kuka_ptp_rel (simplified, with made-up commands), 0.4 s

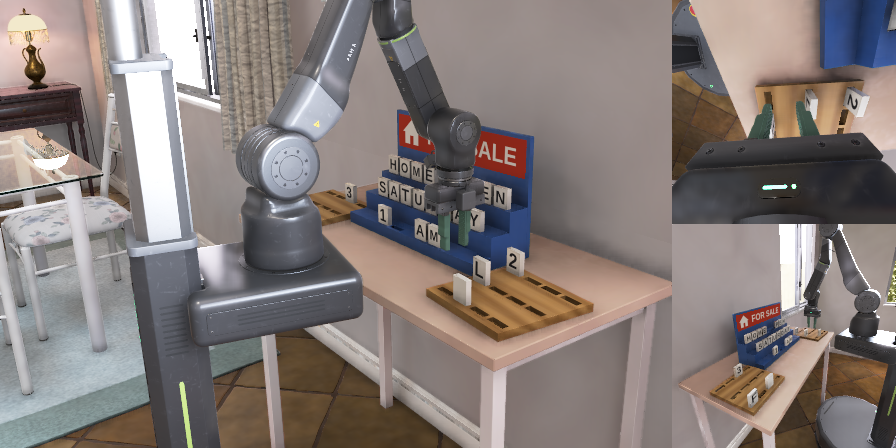R joints -10 38 116 1 25 -91, 404 -3 888, 0 1 -100, 98 18 0, 34. Torso joints 512. Base. Camera -203 -1191 1391, 28 90 -33, 95 -31 -5

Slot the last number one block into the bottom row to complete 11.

PTP_REL {A1 11.50, A2 0.33, A3 2.16, A4 0.26, A5 -2.64, A6 -10.14}
